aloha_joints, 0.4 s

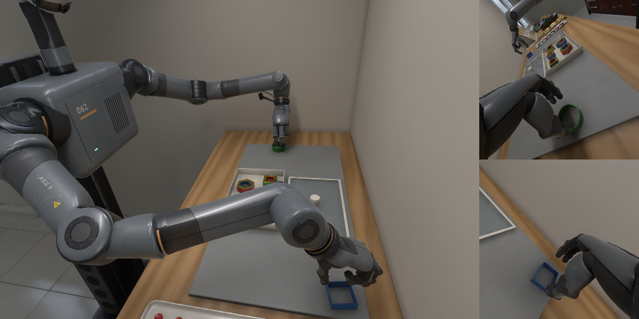R joints 51 34 -37 65 47 -58 13, 760 -216 87, 0 0 -100, 97 26 0, 61, tips 16 8 124, 27 85 125, 6 85 125, -13 40 66. L joints 29 55 -10 70 93 -94 -81, 558 426 68, 0 0 -100, -12 99 0, 54, tips 17 -11 124, 27 -82 125, 6 -82 125, -13 -40 66. Torso joints 666. Base. Camera 671 -593 606, -23 82 -53, 97 22 -9
[0.512, 0.969, -0.179, 1.224, 1.621, -1.634, -1.413, 0.57, 0.017, -0.011, 0.124, 0.027, -0.082, 0.125, 0.006, -0.082, 0.125, -0.013, -0.040, 0.066, 0.889, 0.601, -0.653, 1.131, 0.820, -1.007, 0.232, 0.63, 0.016, 0.008, 0.124, 0.027, 0.085, 0.125, 0.006, 0.085, 0.125, -0.013, 0.040, 0.066, 0.666, 0.000, 0.000, 0.000]

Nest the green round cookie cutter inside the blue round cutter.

[0.509, 0.966, -0.182, 1.216, 1.615, -1.629, -1.423, 0.57, 0.017, -0.011, 0.124, 0.027, -0.083, 0.125, 0.006, -0.083, 0.125, -0.013, -0.040, 0.066, 0.889, 0.601, -0.653, 1.135, 0.818, -1.010, 0.235, 0.63, 0.016, 0.007, 0.124, 0.027, 0.085, 0.125, 0.006, 0.086, 0.125, -0.013, 0.040, 0.066, 0.666, 0.000, 0.000, 0.000]
